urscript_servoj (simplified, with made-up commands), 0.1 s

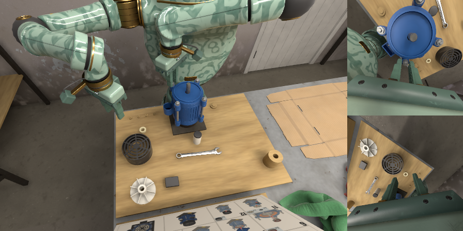R joints 108 60 -86 114 -123 122 50, 445 -280 1034, 0 1 -100, -61 -79 0, 40. L joints 126 -5 -99 106 -92 87 -50, 310 -93 1018, 0 0 -100, 76 -65 0, 19. Torso joints 285. Base. Camera 800 -112 1483, -59 2 -81, 7 100 -2
right: servoj([1.8890, 1.0457, -1.4958, 1.9917, -2.1488, 2.1351, 0.8804])
right: rq_move(162)
left: servoj([2.1998, -0.0916, -1.7197, 1.8422, -1.6109, 1.5216, -0.8785])
left: rq_move(211)
set_torso([0.285])
set_base([0.000, 0.000, 0.0000])

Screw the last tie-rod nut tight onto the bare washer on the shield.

right: servoj([1.8891, 1.0459, -1.4956, 1.9925, -2.1488, 2.1353, 0.8809])
left: servoj([2.1965, -0.0884, -1.7141, 1.8472, -1.6219, 1.5244, -0.3667])
set_base([0.000, 0.000, 0.0004])
